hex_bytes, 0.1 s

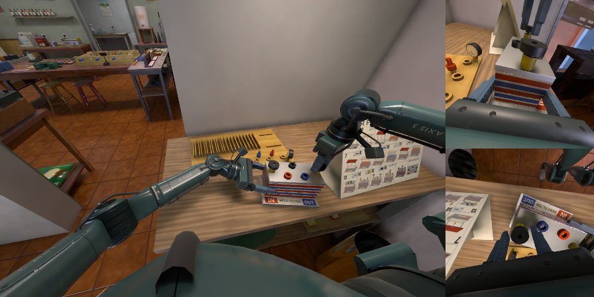R 315 363 320, 0 100 0, -86 0 -51, 45. L 167 446 329, 96 29 -6, -6 0 -100, 88. Base. Camera 506, 0 67 74, 100 0 0

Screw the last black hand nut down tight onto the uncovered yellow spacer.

800800800800800800974800800800800800800462800800800
